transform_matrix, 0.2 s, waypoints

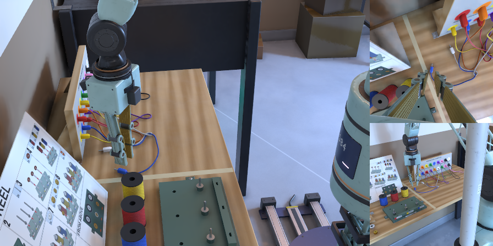R 744 -11 71, -1 0 -100, -45 -90 1, 22. Base. Camera 649 902 766, -6 -83 -56, -100 9 -2
matrix: 0.895 -0.445 -0.007 0.744 -0.445 -0.895 -0.005 -0.011 -0.004 0.007 -1.000 0.071; gripper: 0.022
base: 0.000 0.000 0.000

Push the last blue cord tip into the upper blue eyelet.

matrix: 0.895 -0.446 -0.001 0.744 -0.446 -0.895 0.000 -0.012 -0.001 0.000 -1.000 0.058
